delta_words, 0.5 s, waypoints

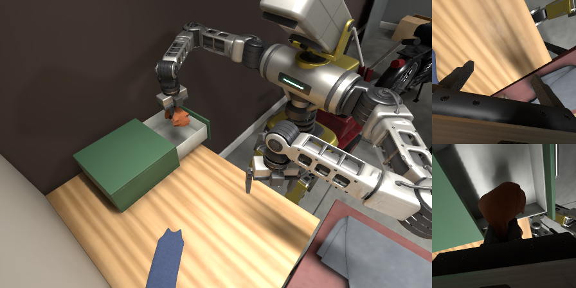R -175 598 733, 1 100 0, 72 -1 70, 13. L 142 574 368, 0 100 0, 100 0 0, 110. Base. Camera 1576, -1 72 69, 100 2 0

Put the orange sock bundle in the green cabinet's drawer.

R left 37 down 83 away 51 ccw 5 close 6 L right 0 B500500500
